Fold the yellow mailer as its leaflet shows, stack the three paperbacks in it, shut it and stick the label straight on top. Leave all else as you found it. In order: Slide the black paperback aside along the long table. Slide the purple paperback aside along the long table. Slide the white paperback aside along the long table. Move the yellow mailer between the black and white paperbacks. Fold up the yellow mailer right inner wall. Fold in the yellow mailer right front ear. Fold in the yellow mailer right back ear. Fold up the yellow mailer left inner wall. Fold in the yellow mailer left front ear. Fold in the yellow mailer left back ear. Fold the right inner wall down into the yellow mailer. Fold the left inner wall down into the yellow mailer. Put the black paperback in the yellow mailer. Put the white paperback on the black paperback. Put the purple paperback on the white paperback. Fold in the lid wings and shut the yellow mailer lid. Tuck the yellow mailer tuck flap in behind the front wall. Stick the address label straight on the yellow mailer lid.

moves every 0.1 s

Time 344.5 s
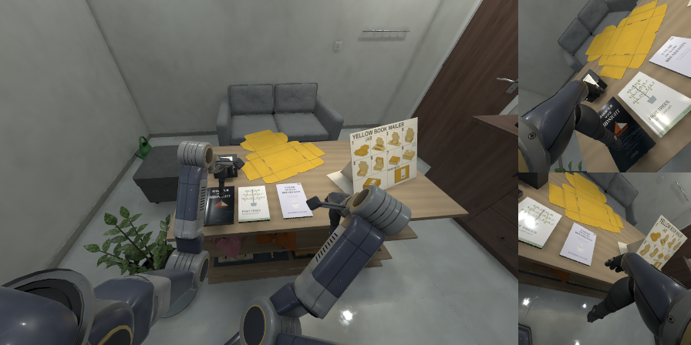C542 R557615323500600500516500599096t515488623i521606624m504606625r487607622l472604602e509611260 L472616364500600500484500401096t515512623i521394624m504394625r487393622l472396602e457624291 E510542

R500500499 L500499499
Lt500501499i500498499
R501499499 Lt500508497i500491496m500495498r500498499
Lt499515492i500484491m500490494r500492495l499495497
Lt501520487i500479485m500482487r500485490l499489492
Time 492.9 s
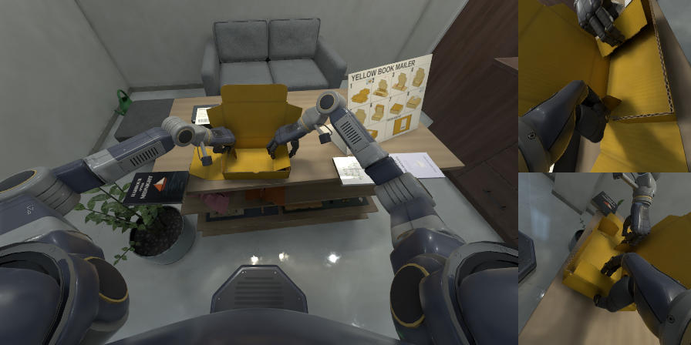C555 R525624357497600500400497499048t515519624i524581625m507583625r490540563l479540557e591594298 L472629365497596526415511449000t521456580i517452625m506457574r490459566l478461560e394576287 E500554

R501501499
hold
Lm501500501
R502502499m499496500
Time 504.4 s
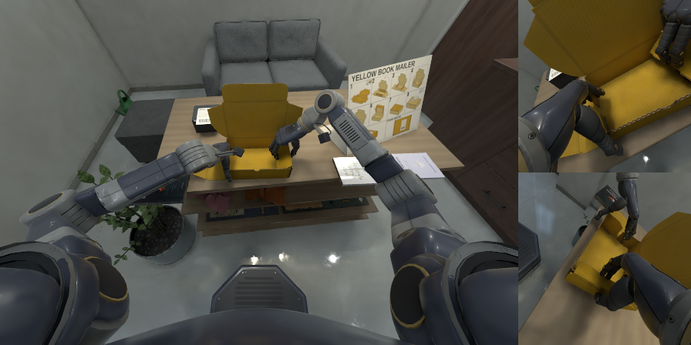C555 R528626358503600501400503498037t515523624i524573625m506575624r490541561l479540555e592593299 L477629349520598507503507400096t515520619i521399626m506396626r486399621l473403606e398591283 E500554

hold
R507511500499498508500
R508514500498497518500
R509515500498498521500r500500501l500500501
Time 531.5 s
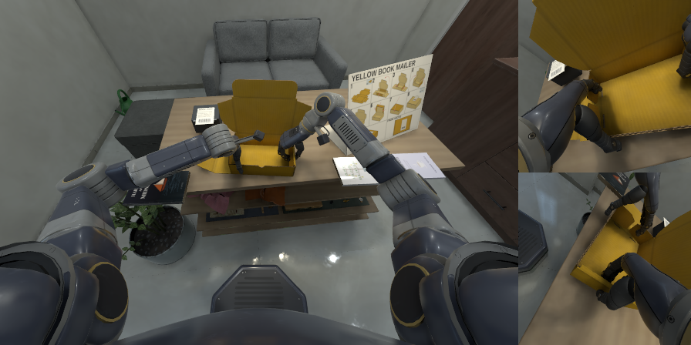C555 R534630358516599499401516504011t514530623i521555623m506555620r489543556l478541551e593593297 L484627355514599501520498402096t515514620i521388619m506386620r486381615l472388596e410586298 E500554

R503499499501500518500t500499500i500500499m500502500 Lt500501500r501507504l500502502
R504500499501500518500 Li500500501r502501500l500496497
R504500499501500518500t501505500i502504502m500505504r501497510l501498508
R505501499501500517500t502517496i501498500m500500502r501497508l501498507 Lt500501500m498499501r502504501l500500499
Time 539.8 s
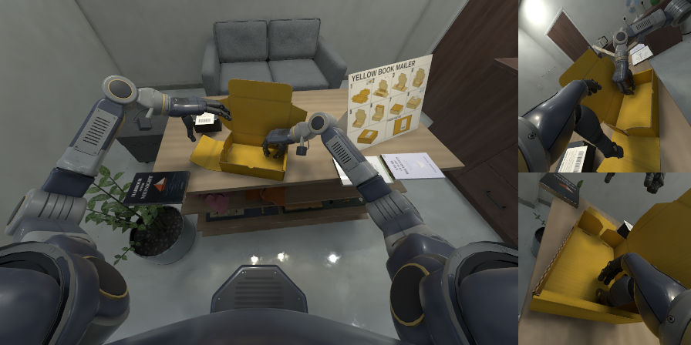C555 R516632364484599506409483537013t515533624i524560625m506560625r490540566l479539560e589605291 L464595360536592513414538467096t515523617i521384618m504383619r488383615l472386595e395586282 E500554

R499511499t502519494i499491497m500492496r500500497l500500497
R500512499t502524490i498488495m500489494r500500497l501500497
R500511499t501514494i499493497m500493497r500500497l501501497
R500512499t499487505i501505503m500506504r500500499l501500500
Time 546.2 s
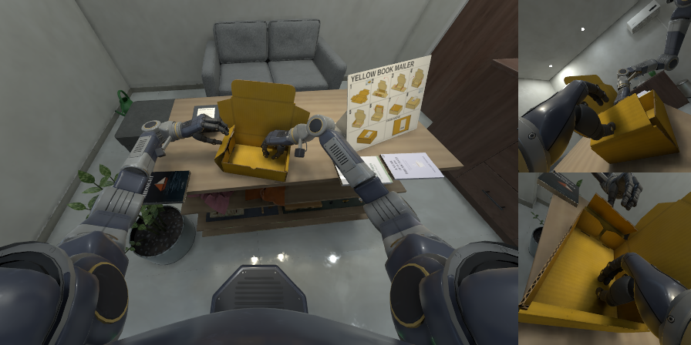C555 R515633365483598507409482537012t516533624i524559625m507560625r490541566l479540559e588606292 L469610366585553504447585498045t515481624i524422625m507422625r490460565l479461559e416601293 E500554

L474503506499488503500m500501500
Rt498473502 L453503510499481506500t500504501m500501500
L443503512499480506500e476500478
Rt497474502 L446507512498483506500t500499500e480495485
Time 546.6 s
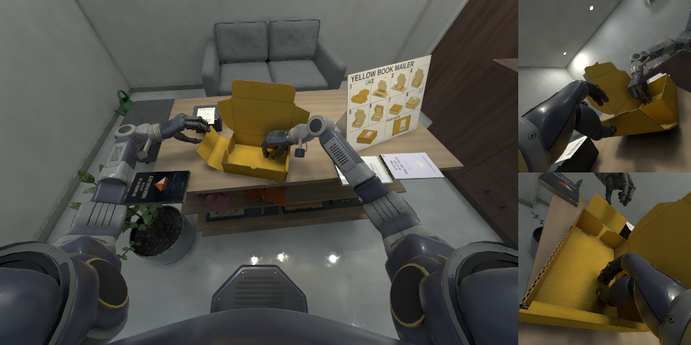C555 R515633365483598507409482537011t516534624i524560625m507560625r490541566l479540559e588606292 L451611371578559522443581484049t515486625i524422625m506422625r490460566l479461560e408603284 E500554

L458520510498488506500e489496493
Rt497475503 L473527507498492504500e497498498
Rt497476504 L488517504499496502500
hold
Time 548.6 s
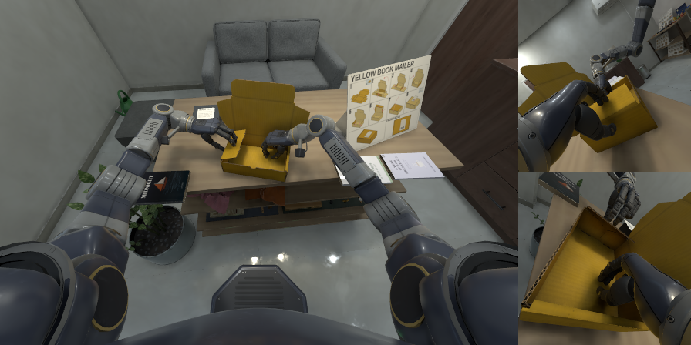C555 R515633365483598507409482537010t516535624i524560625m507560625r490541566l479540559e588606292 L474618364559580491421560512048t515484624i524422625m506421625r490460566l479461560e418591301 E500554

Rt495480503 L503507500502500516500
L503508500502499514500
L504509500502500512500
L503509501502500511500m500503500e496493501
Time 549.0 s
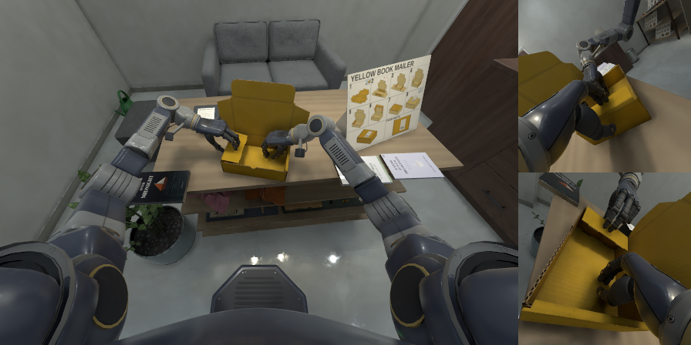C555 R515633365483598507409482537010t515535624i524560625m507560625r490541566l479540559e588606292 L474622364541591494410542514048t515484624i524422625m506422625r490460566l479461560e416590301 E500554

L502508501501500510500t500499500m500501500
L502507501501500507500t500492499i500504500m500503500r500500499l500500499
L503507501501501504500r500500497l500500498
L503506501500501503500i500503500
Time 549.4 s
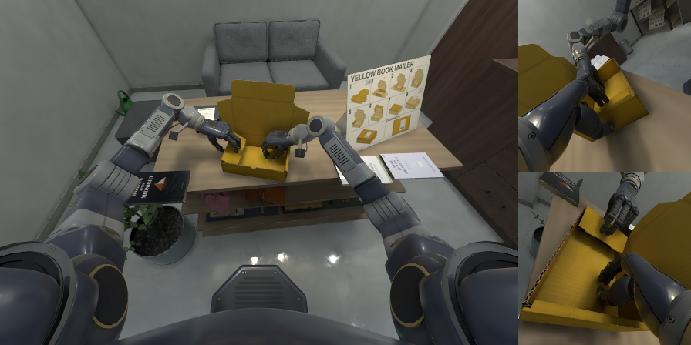C555 R515634365483598507409482537010t515535624i524559625m507560625r490541566l479540559e588606292 L475625364532594495407533515038t515477624i524425625m506424625r490460564l479461558e415588302 E500554

L503506501500501505500t500495500i500504500m500504500l500500498
L502506501502501510500t500496500r500499499
L501505501502500513500t500496500i500504500m500504500
L501504501502500512500t500496499i500504499m500503499
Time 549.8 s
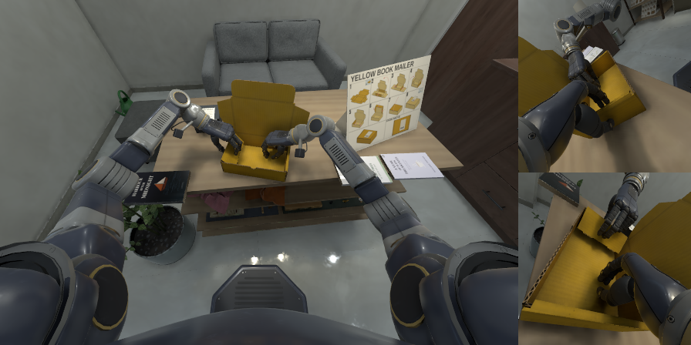C555 R515634365483598507409482537010t515535624i524559625m507560625r490541566l479540559e588606292 L475627365518598497403518516031t515474624i524429625m506428625r490459563l479461557e416585303 E500554

L500503501502500509500t500496499m500503499
Rt496480504 L500503501501500507500i500503500
L500503501501501507500t500496499m500502500
L501504501501502507500
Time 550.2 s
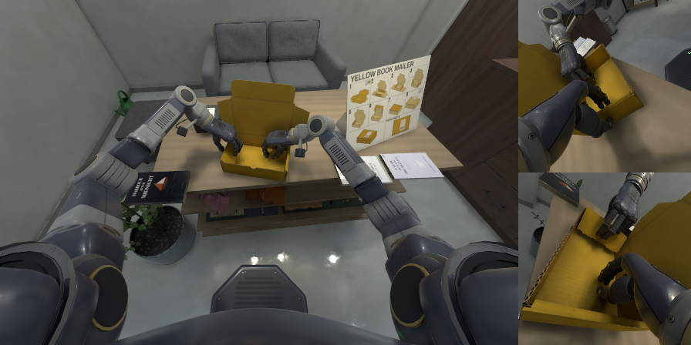C555 R515633365483598507409482537009t516536625i524559625m507560625r490541566l479540559e588606292 L474627365506600499402506517026t515471623i524431625m506431624r490459563l479461557e416583304 E500554

Rt495480502 L501506501501503507500t500497500i500502500
Rt495479502 L500506501501502508500t500496500i499503500m500502501r500500499
L500504501502501509500t500495499i499504499m500503500e500490504
Rt495479502 L499504501502500509500t500495499i500504499l500499499
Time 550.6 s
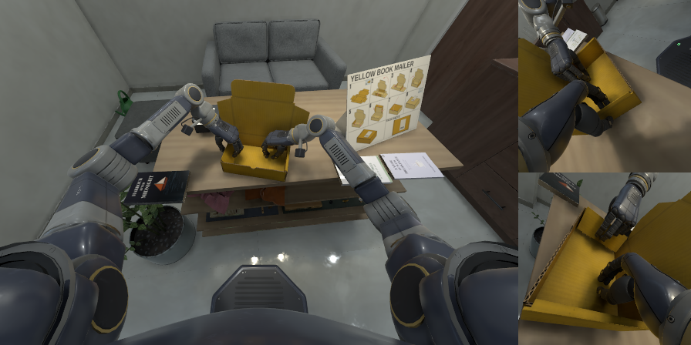C555 R515633365483598507409482537009t515536624i524560625m507560625r490541566l479540559e588606292 L474628365494600502402494520021t515469623i523433625m506432625r490459562l479461556e417580306 E500554

L499503501501500507500t500495499i500505499m500503499
hold
Rt495478503 Lt500495499m500504499
Lt500493498i499505499
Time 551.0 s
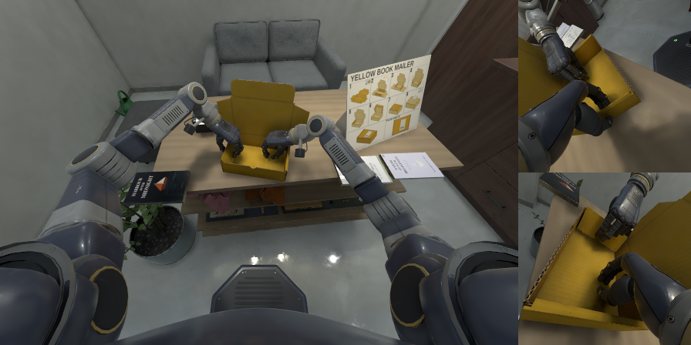C555 R515633365483598507409482537009t516536623i524560625m507560625r490541566l479540559e588606292 L474628365490599502403489520020t515468623i524433625m506432624r490459562l478460556e417578307 E500554

L498503501t501492498i499506499m500505499r500500499
Lt501491498i499507499m500506499
Lt501490497m500507498
Rt495477503 Lt501489497i499508498l501500499
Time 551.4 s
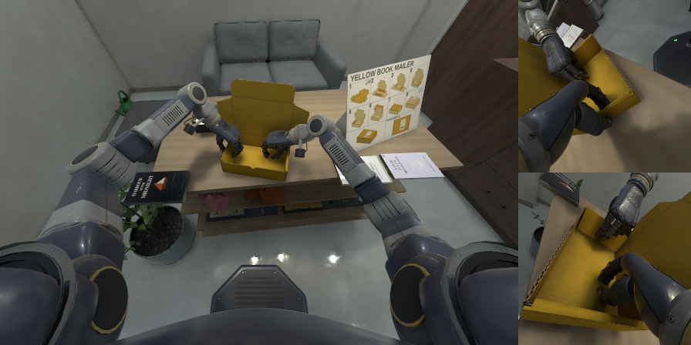C555 R515634365483598507409482537009t516536623i524559625m507560625r490541566l479540559e588606292 L473628365490599502403489520019t515467623i523434625m507433625r490459561l478460556e417578307 E500554

Lt501488497m499507498r500500499
Lt501487496i499509498l500500499
Rt494477503 Lt501487495m499508497
Lt501484495i499511497m500510497r499499499
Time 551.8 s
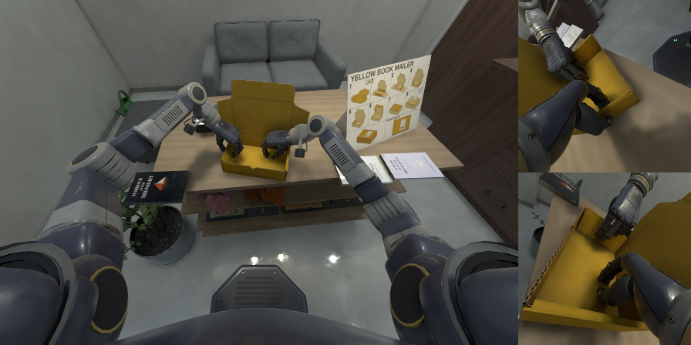C555 R515633365483598507409482537009t515536623i524560625m507560625r490541566l479540559e588606292 L473628365490599502403489520017t515466623i523434625m506434625r490459560l478460555e417578307 E500554

Lt502483494i499512496m500511496
hold
Lt502481493i499512496r500500499l501499499
Rt495477503 Li498513496m499512495
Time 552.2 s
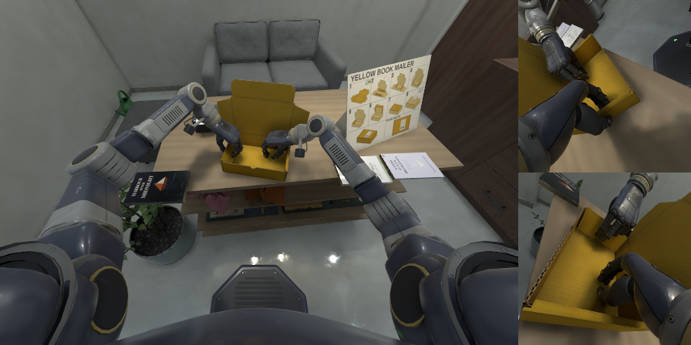C555 R515633365483598507409482537009t515536623i524560625m507560625r490541566l479540559e588606292 L473629365490599502403489520016t515466623i524435625m506434625r490458559l479459554e417578307 E500554

Lt502479492
hold
Lt503477491i499514496m500513495r500499499l500500499
Lt503476490i499515495m500514494
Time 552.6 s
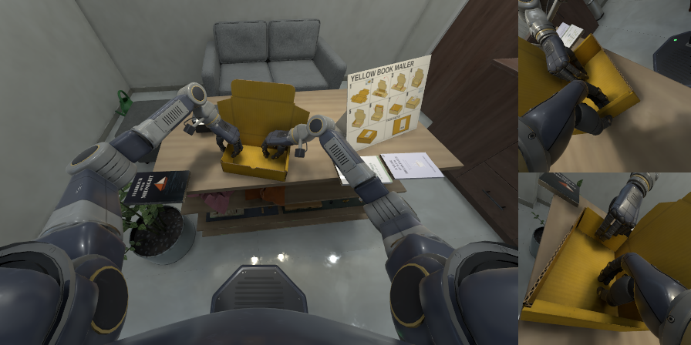C555 R515633365483598507409482537009t515536623i524560625m507560625r490541566l479540559e588606292 L473629365490599502403489520016t515465623i523435625m506435625r490458559l479459553e417578307 E500554

hold
Lt503474489i497516495m499515494r500500499l500500499
hold
Lt503473488i497517494m499516493
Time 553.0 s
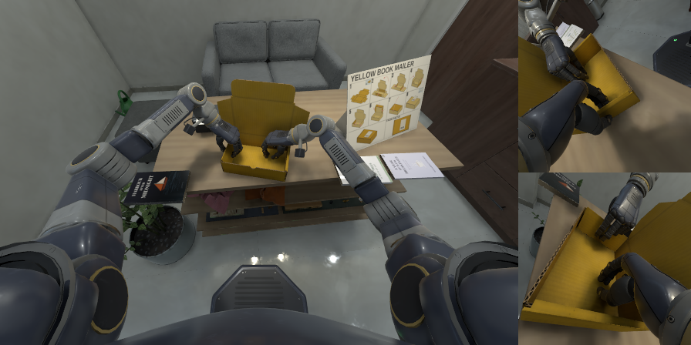C555 R515633365483598507409482537009t515536623i524559625m507560625r490541566l479540559e588606292 L473629365489599502403489520014t515465623i523436625m506435625r490458557l478459552e417578307 E500554

Lt503472487i498518494r500499499
Lt504471486i498518493m500517492
Rt495477504
hold
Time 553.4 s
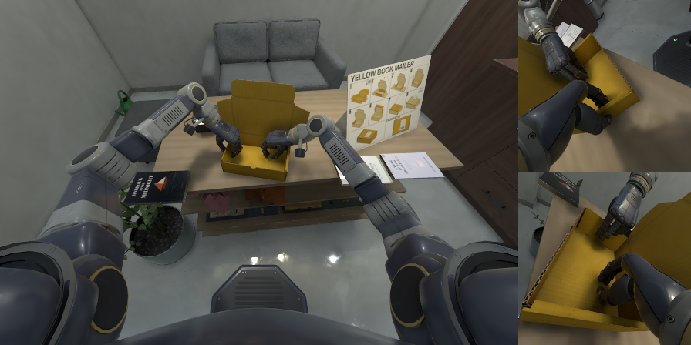C555 R515633365483598507409482537009t515536625i524559625m507560625r490541566l479540559e588606292 L473629365489599502403489520013t515464622i523436625m507436625r490457557l478459552e417578307 E500554

hold
L501503501501500506500
L502505501502500511500
Rt495477501 L502507501502500513500
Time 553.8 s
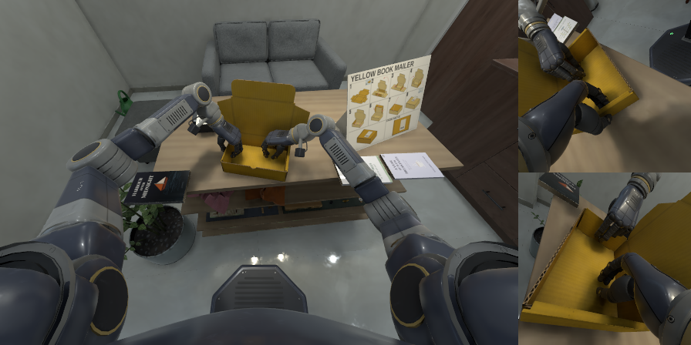C555 R515633365483598507409482537010t515535625i524560625m507560625r490541566l479540559e588606292 L473629365479598504404479519011t515463622i523438624m507437624r490457557l478459552e418577308 E500554

L502508501502500514500
L502510501503500513500
L502511501502500512500
L501509501501500507500t503471486i498513495m499512495r500500499l500499499
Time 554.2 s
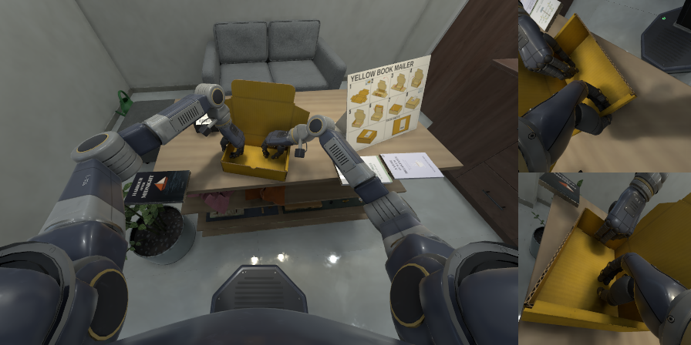C555 R515633365483598507409482537010t515535624i524560625m507560625r490541566l479540559e588606292 L473630365463592508409462518007t515464622i523442623m507441622r490457557l478459552e422573311 E500554

Rt496478502 Li499511496m499510496
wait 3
Rt497478504
hold
hold
Rt497478504 Lt503478491i498507498m499506499
Lt502482493i499505498m499504499
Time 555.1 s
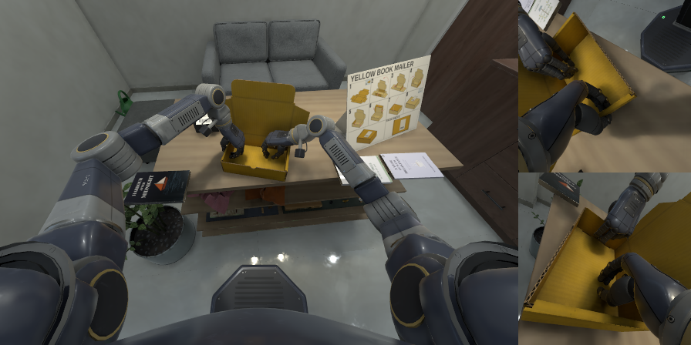C555 R515634365483598507409482537009t515536623i524559625m507560625r490541566l479540559e588606292 L473630365463593508409462518007t515463622i523442623m506441622r490457556l478458551e422573311 E500554

Lt502485495i499504499m500502500
Rt497478503 Lt501488496i500503499m500501500
L500508501498500494500t501489497i500502500m500500501
L499508502496500486500t501490497i500501500m500499501
L498507502496501483500t501488497i500502500m500501501e491513492
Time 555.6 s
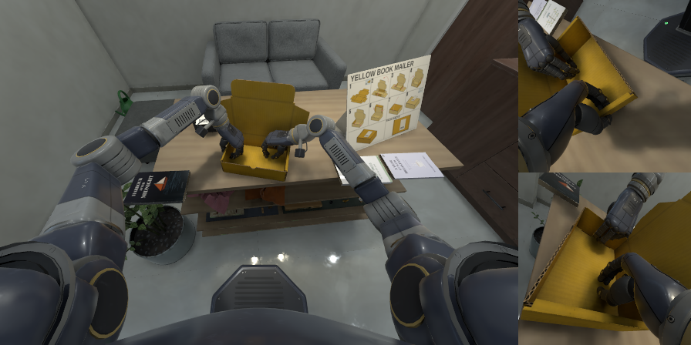C555 R515633365483598507409482537009t515536623i524560625m507560625r490541566l479540559e588606292 L473631365473596506406472519009t515465623i523441624m506440623r490457555l478458551e420576309 E500554

L497507502496500483500t501489497m500503500
L495509502496499482500i500501500m500503499
L493512502495499482500i499503500
L492515503495499483500
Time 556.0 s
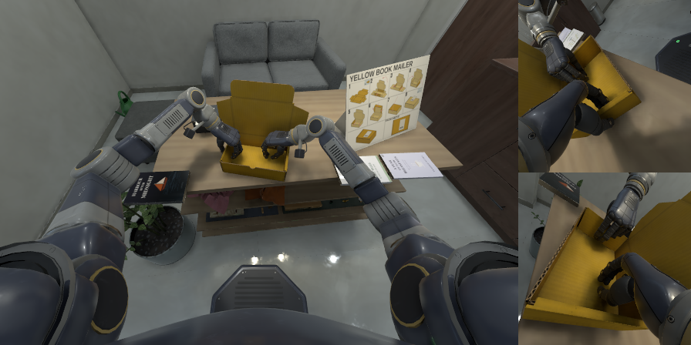C555 R514634365483598507409481537008t515537623i524560625m507560625r490541566l479540559e587606292 L474631365497600502402497522017t516473625i524441624m506441624r490456556l478458551e417581306 E500554

L491518503495498485500i499503499
Rt498476504 L491519503495497490500
Rt499475504
hold
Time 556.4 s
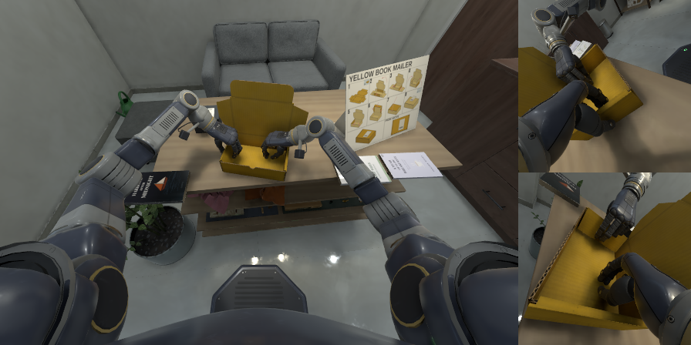C555 R514634366483598507409481537007t514538623i524560625m507560625r490541566l479540559e587607293 L475631365508600501403508523021t516476626i523440625m506441624r490455557l478458551e417584306 E500554

Rt499474504 L490520503t500479495
Rt499473504
hold
Rt500473504
Rt500472504
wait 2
L491513503495497494500t500489498i500502500m500501500r500501500
Rt500472504 L491507503494497492500t500501500i500501500m500501500r500500501
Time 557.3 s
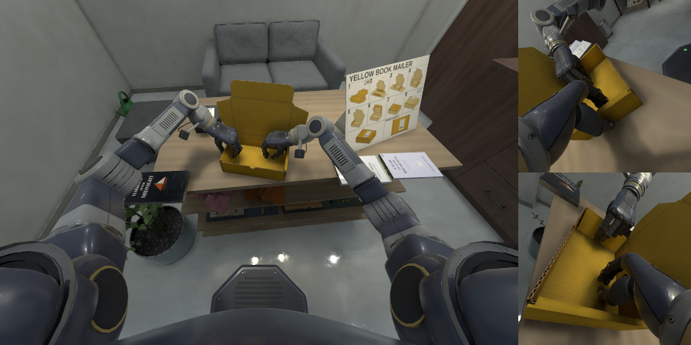C555 R514634366482598507409481537008t515537623i524559625m507560625r490541566l479540559e587607293 L475630365509600501403509523021t516476626i523440625m506441624r490455557l478458551e417584306 E500554

L491503503494496489500t500502500i500499500m500499500
Rt500473504 L491501503494497486500t500499500i500501499m500500499
L491502503495498486500t500499500i500501499r500501499
Rt499474503 L492504502496498487500t499489499i501500500m500499501r500505508l501503509
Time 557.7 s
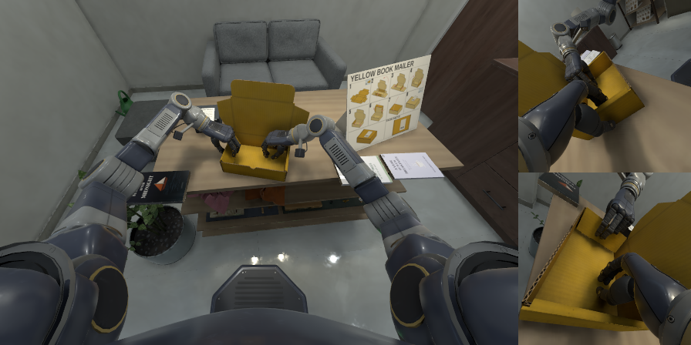C555 R515633365483598507409481537010t517535624i524560625m507560625r490541566l479540559e587606292 L474629365525597496406525521024t516477626i524437625m506438624r490455558l478458551e418587304 E500554

Rt498474503 L493506502496498491500t500486497i500503499m500502500l501503508
L494507501t501474492i498511497m499510496r500503505l501501504
L496510501498499498500t504465485i497519493m499518491r500501499l501499498
R501520499t498475503 Lt505464483i497518493m499517491r500499498
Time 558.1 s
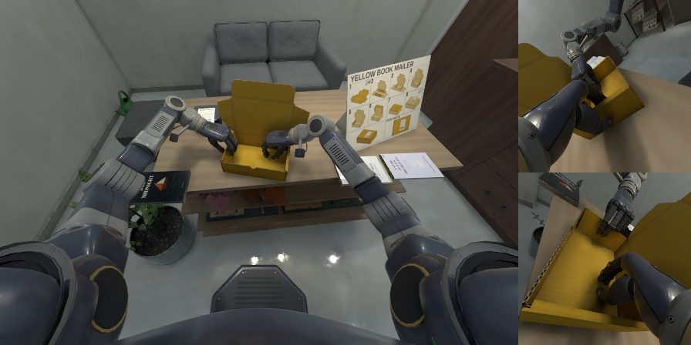C555 R515633366483598507409481537010t516535624i524559625m507560625r490541566l479540559e587606292 L473628365533594495408533520008t515467624i523444623m506444622r490457563l479460557e418588304 E500554

L498509501t504465483m499512494r500499498l500500498
Lt504466484m499511495r500500498l500500498
Li498512495r500500498l500500498
L500508501497499500500l500499498
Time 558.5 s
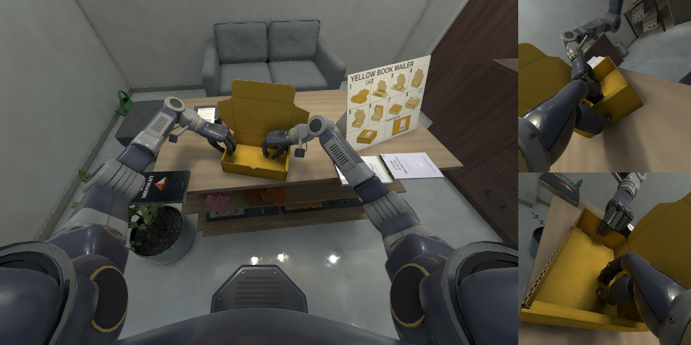C555 R515633366483598507409482537010t516535624i524560625m507560625r490541566l479540559e588606292 L473629365533594495408533520005t515465623i523445623m506445623r489454561l479460554e418588303 E500554

Rt498476502 Lt504468485l500499498
Rt497477502
hold
Li497513494l500499498
L501508500498499501500
L501509500499499506500e498497501
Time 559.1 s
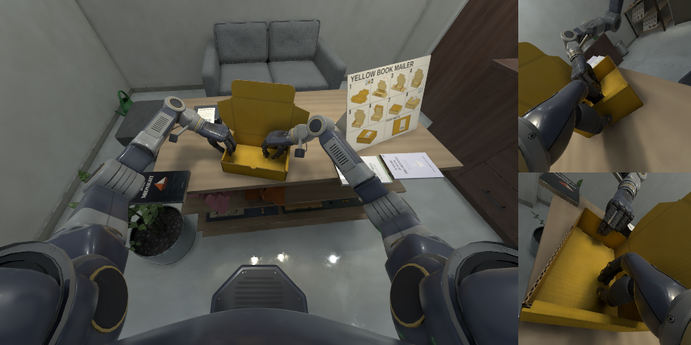C555 R515634365483598507409482537010t516535623i524559625m507560625r490541566l479540559e588606292 L473629365532595495407532520004t515464623i523445623m506445623r489454560l478458551e418588303 E500554

Rt497478504 L502511500500499511500e497494503
L503514500500499513500
L503517500500500513500t504468484i498512495r500501499
L504520500500500513500
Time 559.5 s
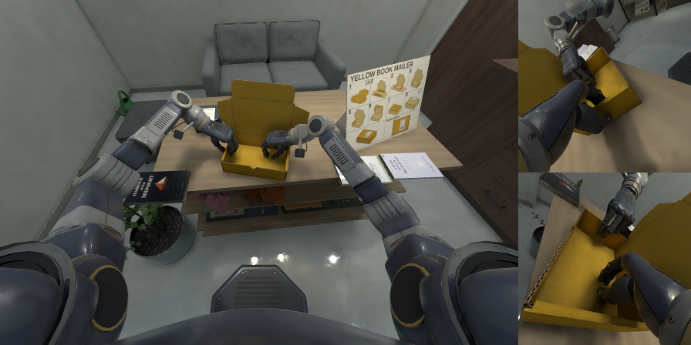C555 R515633366483598507409482537009t515536625i524559625m507560625r490541566l479540559e588606293 L473629366514599499403514520004t515463623i523445624m506445623r490455557l478458551e416585305 E500554

Rt498477502 L504522500500500512500r500501499
L503522500499500508500
L502522500r500501499
Rt499478503
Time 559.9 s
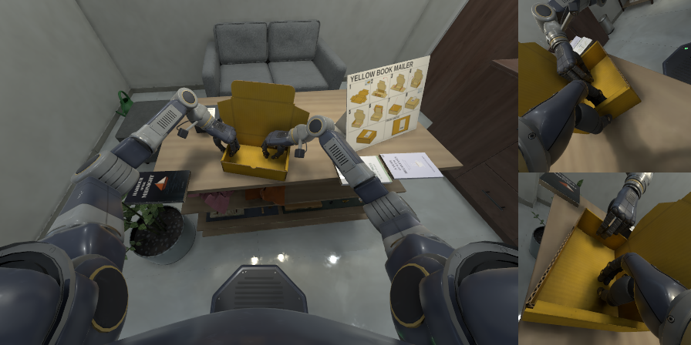C555 R515634366483598507409482537010t514535624i524559625m507560625r490541566l479540559e588606293 L473630366506600501402506520004t516464623i523445623m506446622r490456556l478458550e417583306 E500554

hold
Rt500478503
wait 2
R502512501 L501513500
R502506501t500478504e502499500 L501506500
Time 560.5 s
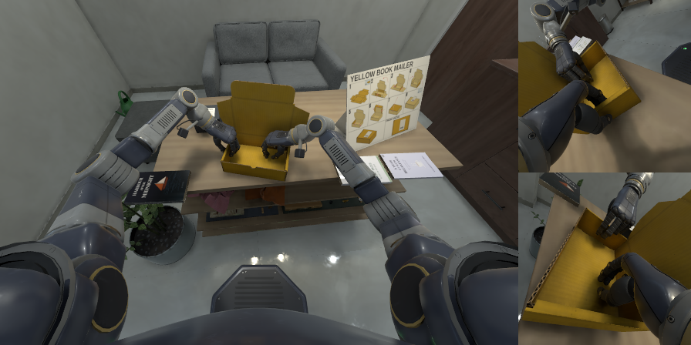C555 R515633366483598507409482537010t515535623i524559625m507560625r490541566l479540559e588606293 L473629366505600500402505520004t515464623i523445623m506446622r490456555l478458550e417582306 E500554

R501505502499498500500t501478504e501497502 L500505498498498500500
R501506502500496500500l500499501 L500505495499495500500
R501507502500493499500 L499505493499493500500
R500508503499492499500t497483502 L498506490499492500500
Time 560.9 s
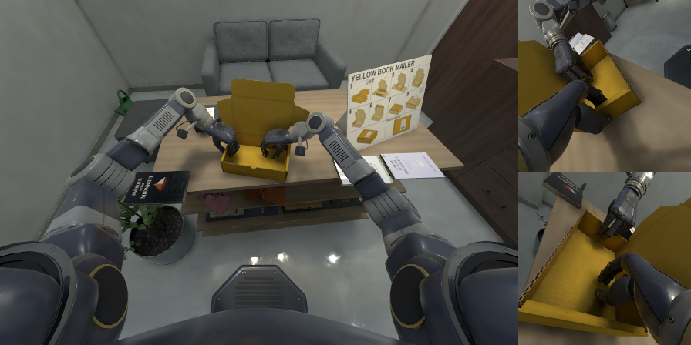C555 R514633365483598506407482531014t518530626i524559625m507560625r490541566l479539560e587604294 L473629363505600500401505514004t514464623i523445624m506445623r490456556l478458550e414584302 E500554

R499508505499492500500t496485501 L497506490499492500500
R499508505500492500500t495487501 L496506491499492500500e487505488
R499508504500493499500t494488501 L496506492499493500500
R499509503499495499500t493490501 L496505493498495500500t504476490i498509496m500509496
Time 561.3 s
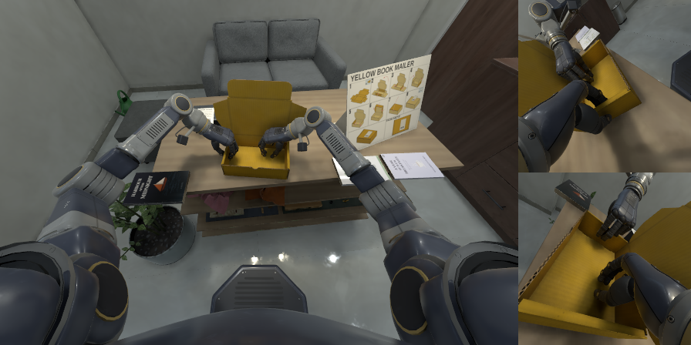C555 R512633367482598504404482521016t519529626i524559625m507560625r491541566l479539560e584601298 L472629361505600501400505504004t514463623i523445624m506445623r490456556l478458550e408585297 E500554

R500510502t493491500 L496505495498497499500t501491498i499503499m500503499
R502513501t492492500l500501501 L496504497499499498500t500501500i500499500m500499500
R502513501500500500500t492493500 L496503498499500497500t500502500i501498500m500498500
Rt492494501 L495502499499500496500t501500499i500501499m500501499
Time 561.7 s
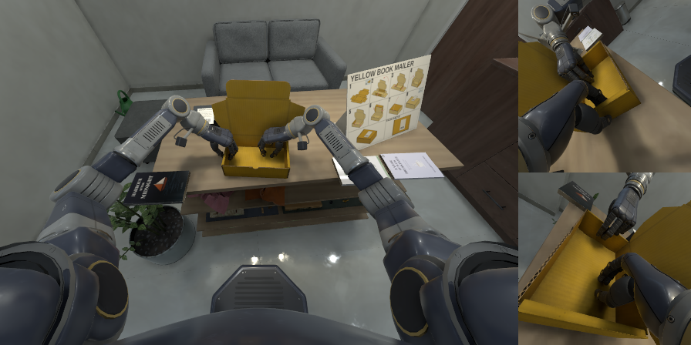C555 R512633367483598503403483518015t518530625i524559625m507560625r490541566l479539560e583600299 L472629360508600501400508502008t513465623i523443624m506442623r490456556l478458550e407587296 E500554

Rt491495501l499500500 L496501500t501501500i500500499m500500499
Rt491496501 L497499500499499499500t500506500i500496500m500496500r500500501
Rt490497501 L497495500t500510501i500489501m500490501r500501502l500501501
R500509500t490494500i500503500m500503500l500500499 L498490501t501506501i500490501m500491501r500503505l501502505
